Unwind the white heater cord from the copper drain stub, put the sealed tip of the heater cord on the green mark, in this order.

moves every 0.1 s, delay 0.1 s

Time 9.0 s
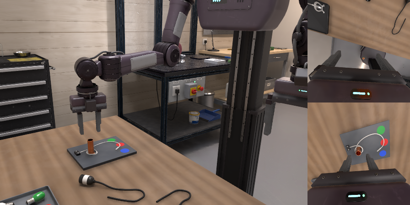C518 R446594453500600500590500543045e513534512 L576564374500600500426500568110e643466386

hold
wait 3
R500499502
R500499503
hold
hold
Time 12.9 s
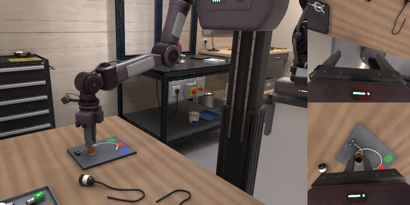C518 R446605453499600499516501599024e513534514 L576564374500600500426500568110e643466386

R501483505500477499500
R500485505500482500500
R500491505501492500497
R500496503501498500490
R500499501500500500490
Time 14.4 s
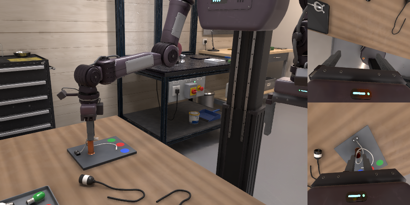C518 R446600454500600500487500599018e512534516 L576564374500600500426500568110e643466386

R482496506500504499500
R480502511500506500500
R483509514499509500500
R488515514499511500500
R493519514500513501500
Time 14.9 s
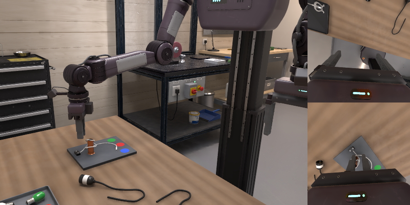C518 R436601458501600500499500600018e507532514 L576564374500600500426500568110e643466386

R497520513500513501500
R500519511500511500500
R500515508500509500500
R499508505500505500500
R500502503
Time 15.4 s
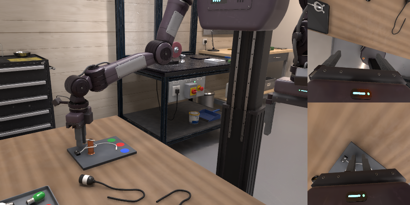C518 R435611463500600500519500598018e506532515 L576564374500600500426500568110e643466386

hold
hold
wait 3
R501499500
hold
hold
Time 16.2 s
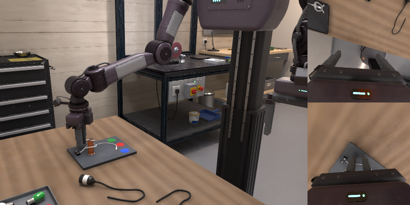C518 R435611463500600500520500598018e506532515 L576564374500600500426500568110e643466386

hold
R501487501500505500495
R502475500500509500500
R503470498500511500500
R505472495500513500500
R510481489500515500500
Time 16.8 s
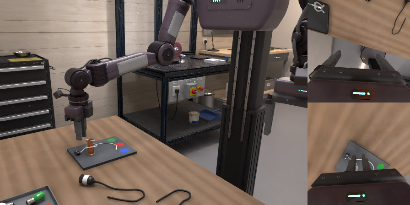C518 R435602463500600500531500595016e509533515 L576564374500600500426500568110e643466386

R515491484500515500500
R516497482500514500500
R515499484500513500500
R512500487500510500500
R508500491500507500500
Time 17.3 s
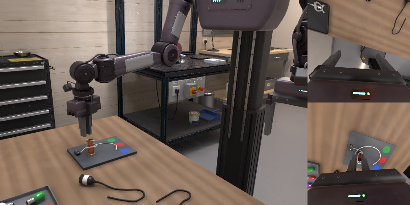C518 R443597454500600500556500583013e512533513 L576564374500600500426500568110e643466386

R504500496
R502500500
hold
hold
hold
R500503502
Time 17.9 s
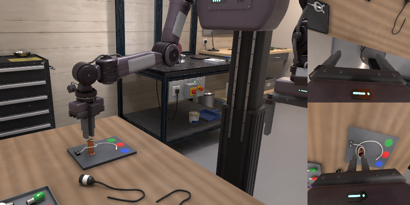C518 R445597451500600500561500579013e512533511 L576564374500600500426500568110e643466386

R500506502
R500507502
R500506501
R501504501
hold
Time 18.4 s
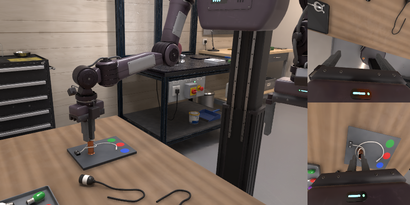C518 R445601451500600500561500580013e512533511 L576564374500600500426500568110e643466386

R500499502
hold
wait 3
R499500502
hold
hold
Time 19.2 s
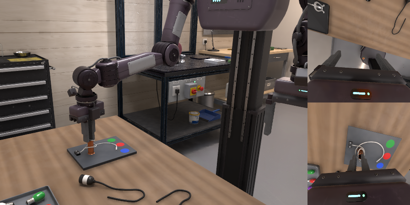C518 R445601451500600500561500580013e512533511 L576564374500600500426500568110e643466386

hold
R500499501500500500487
hold
hold
hold
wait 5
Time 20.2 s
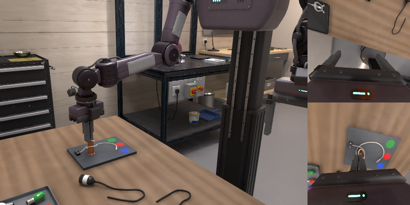C518 R445601451500600500561500580001e512533511 L576564374500600500426500568110e643466386

hold
R500497502498500498500
R500492502495500495500
R499489501494500492500
R498490502494500491500
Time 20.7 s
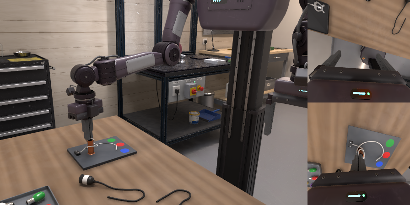C518 R444598452507600494561500579001e513532509 L576564374500600500426500568110e643466386

R498491502493500491500
R498493503493501491500
R499493502493500491500
R499492502493500491500
R499494502494500493500
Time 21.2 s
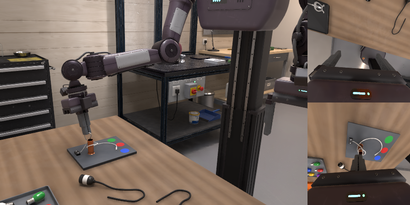C518 R443594452524595481561500579001e511529502 L576564374500600500426500568110e643466386

hold
R500499502500500499500
hold
hold
hold
R500498500500490505500
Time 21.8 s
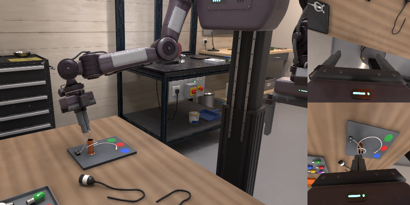C518 R443594452527594479561500579001e510529501 L576564374500600500426500568110e643466386

R499496499500480511500
R499496499501477512500
R500496499501477511500
R500497499500477510500
R500498498500476508500
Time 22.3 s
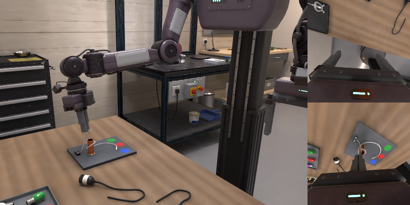C518 R443592451516598488531507595001e512531505 L576564374500600500426500568110e643466386

R500499497500475506500
R501500497500475505500
R502500497500475505500
R502499497501474505500
R501499497501474505500
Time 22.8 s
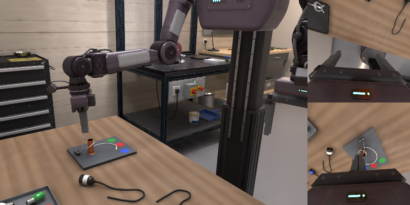C518 R443592449508599494483507598001e510531508 L576564374500600500426500568110e643466386

R501499497501475505500
R501500497502475504500
R501500498502477503500
R501499499501486502500
hold
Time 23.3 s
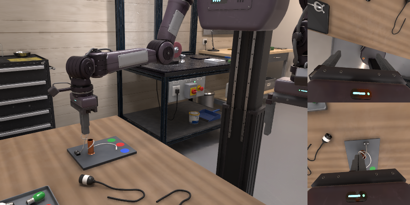C518 R444592446501600500438501579001e507531510 L576564374500600500426500568110e643466386

hold
hold
R496495502500494500500
R492491502500487500500
R490491501499484500500
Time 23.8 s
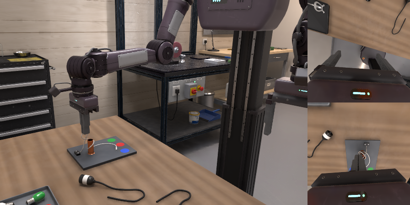C518 R443591446500600500432500574001e506531510 L576564374500600500426500568110e643466386

R490494498499484500500
R491496496500485500500
R493498495500487500500
R496499497500492500500
hold
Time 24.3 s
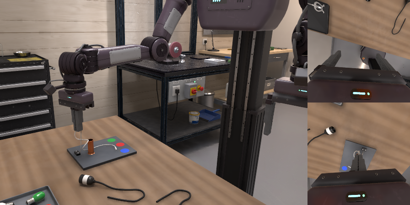C518 R438589444500600500414500551001e501527507 L576564374500600500426500568110e643466386

hold
hold
hold
R493499510
R487499518
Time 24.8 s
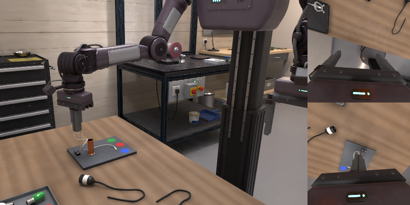C518 R438589444500600500413500549001e500527507 L576564374500600500426500568110e643466386

R484501523500502500500e489497507
R485504524500503500500
R486508525500506500500
R489513525500508500500
R492516524500510500500
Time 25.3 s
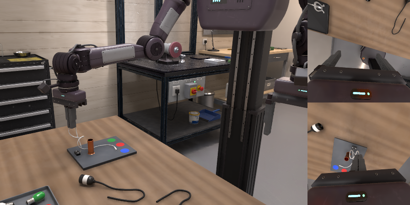C518 R430591455500600500416500554001e497527511 L576564374500600500426500568110e643466386

R495519521500512500500
R497522519500514500500
R499523518500515500500
R501524514500515500500
R501523509500514501500
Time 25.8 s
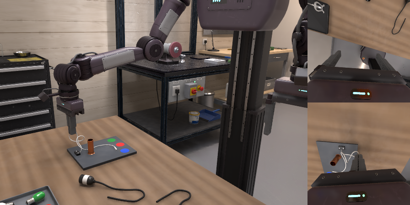C518 R427602466501600500431500573001e497528517 L576564374500600500426500568110e643466386

R501520506500512501500
R501515504500509500500
R501507502
hold
R501499501
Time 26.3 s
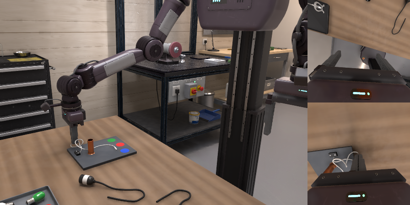C518 R427612469501600500446500584001e497528518 L576564374500600500426500568110e643466386

hold
hold
hold
R501499500
R502499500
hold
